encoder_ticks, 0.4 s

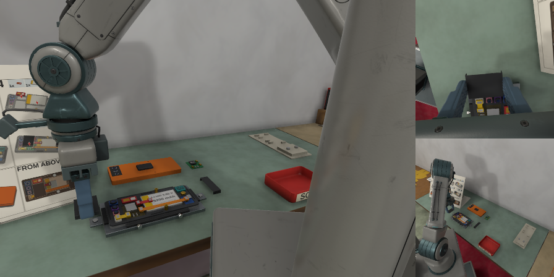R joints -49 35 32 114 -28 40 -20, 183 442 59, 0 -1 -100, 87 48 0, 50. Torso joints 482. Base. Camera -197 232 325, 94 1 -34, 3 -100 5
1487,2441,2411,3340,1728,2508,1819,50,482,0,0,2048

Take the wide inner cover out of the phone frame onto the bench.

1406,2514,2375,3279,1693,2497,1879,42,482,0,0,2048
